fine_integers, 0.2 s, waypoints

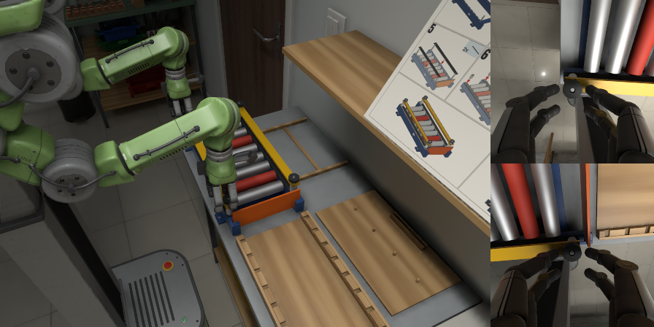R 337 -200 114, -7 0 -100, -7 -100 0, 38, tips 19 -27 146, 18 27 147, -18 27 147, -18 -27 147. L 339 198 114, -7 0 -100, 4 -100 0, 39, tips 19 27 146, 18 -27 146, -18 -27 147, -18 27 146. Base. Camera 190 -795 799, 25 69 -68, 92 -38 -5
33727,-19974,11407,-31355,1109,1075,3836,1851,-2697,14619,1842,2739,14685,-1842,2727,14678,-1842,-2711,14674,33856,19811,11367,-31380,-612,1061,3860,1850,2730,14647,1842,-2730,14650,-1842,-2702,14653,-1842,2726,14645,0,0,0

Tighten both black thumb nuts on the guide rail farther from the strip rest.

33825,-20702,11291,-31121,-4909,1083,3825,1851,-2669,14617,1842,2708,14680,-1842,2689,14684,-1842,-2690,14676,34004,19131,11279,-30811,-6608,1059,3856,1850,2713,14644,1842,-2745,14647,-1842,-2693,14667,-1842,2688,14654,-1,3,-1
